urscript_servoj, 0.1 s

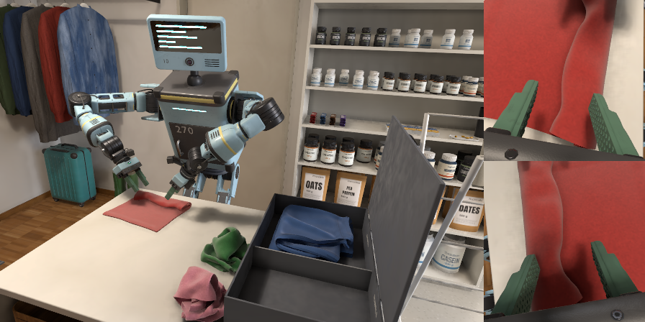R joints 117 50 -120 120 99 -28 150, 411 -106 883, 4 64 -77, 100 -7 0, 56. L joints 128 32 -131 112 119 -24 139, 426 56 886, -5 -58 -81, -100 6 1, 55. Torso joints 439. Base. Camera 1453 667 1467, -90 -28 -35, -31 95 4
servoj([2.0411, 0.8807, -2.0918, 2.0924, 1.7235, -0.4938, 2.6258]) # right
rq_move(126) # right
servoj([2.2371, 0.5656, -2.2892, 1.9592, 2.0790, -0.4165, 2.4175]) # left
rq_move(128) # left
set_torso([0.439])
set_base([0.000, 0.000, 0.0000])

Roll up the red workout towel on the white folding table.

servoj([2.0231, 0.8910, -2.0424, 2.0290, 1.8265, -0.5451, 2.5103]) # right
rq_move(138) # right
servoj([2.1967, 0.5877, -2.2175, 1.8841, 2.1286, -0.4961, 2.3385]) # left
rq_move(139) # left
set_base([0.000, 0.000, 0.0001])
